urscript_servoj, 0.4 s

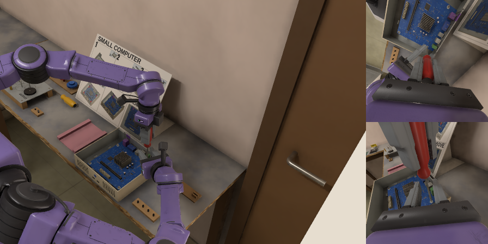R joints 55 60 97 100 151 25 -103, 544 -112 89, 40 86 -31, 91 -42 0, 32. L joints 100 -14 72 47 82 99 133, 545 -114 166, -1 0 -100, 96 29 -1, 24. Torso joints 755. Base. Camera -56 -701 974, 60 45 -66, 65 -75 8
servoj([0.9638, 1.0440, 1.6971, 1.7422, 2.6364, 0.4346, -1.7895]) # right
rq_move(169) # right
servoj([1.7501, -0.2373, 1.2479, 0.8133, 1.4284, 1.7253, 2.3276]) # left
rq_move(191) # left
set_torso([0.755])
set_base([0.000, 0.000, 0.0000])

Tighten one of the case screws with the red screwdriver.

servoj([0.9634, 1.0424, 1.6975, 1.7393, 2.6366, 0.4366, -1.7904]) # right
servoj([1.7396, -0.2364, 1.2460, 0.8150, 1.4252, 1.7149, 2.3341]) # left
rq_move(221) # left
